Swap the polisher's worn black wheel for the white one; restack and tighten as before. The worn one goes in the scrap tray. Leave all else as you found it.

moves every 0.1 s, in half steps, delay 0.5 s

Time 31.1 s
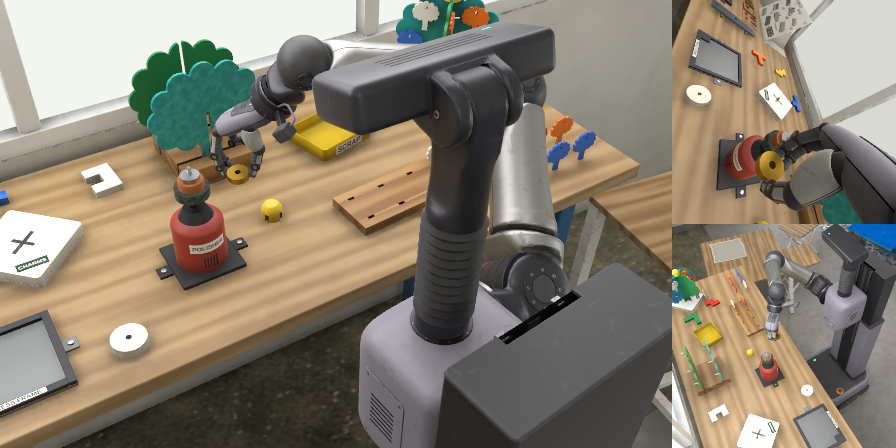C540 R464660469499600500404499527021t512521604i520558606m505552604r491535548e559632477

R509586494500546500500e465496500
R505592496500548500500e454500502
R501594498500548500500
R499594497500546500500
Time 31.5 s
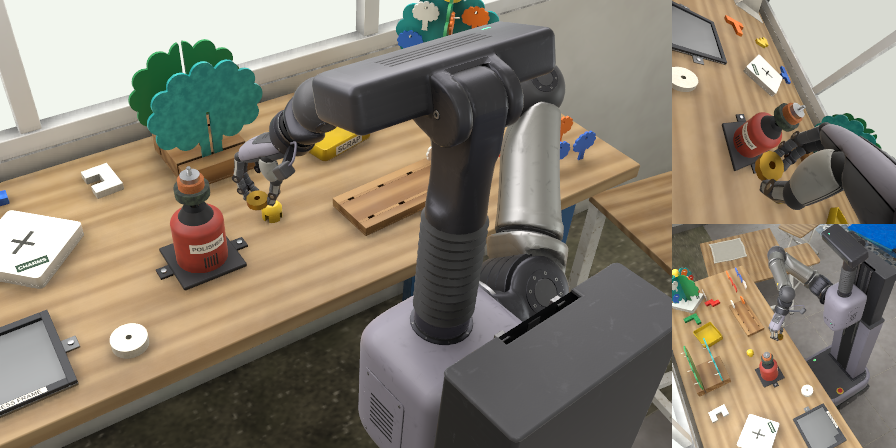C540 R470671466499600500416499554021t512521604i520558606m505552605r491536547e563630475

R499590497500544500500
R499578497500538500500
R498562499500532500500e447514503
R498544499500522500500
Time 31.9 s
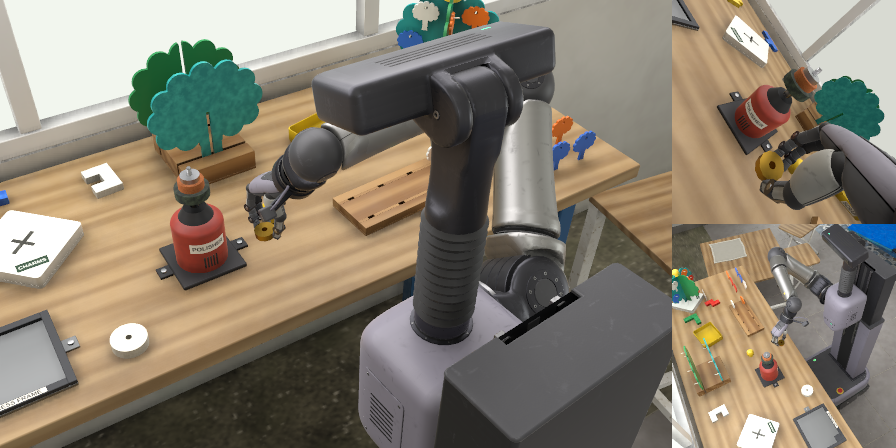C540 R472686465500600500434500575021t512521604i520558606m505552605r491536547e558629474

R500528500500516500500
R501516498
hold
hold
